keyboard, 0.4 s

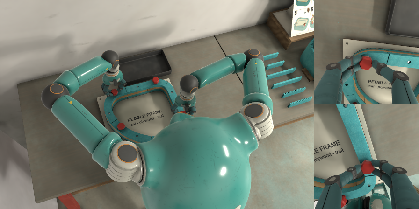R 164 1228 691, 0 100 0, 100 0 7, 22, tips 0 -20 145, 12 18 146, -12 19 147. L -150 1229 802, 0 100 0, 92 0 40, 22, tips 0 20 145, 12 -19 146, -12 -19 146. Base. Camera 1325, 3 86 51, 100 -4 0

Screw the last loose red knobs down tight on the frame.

R> d1 w2 e49 x15 L> s2 e49 x15
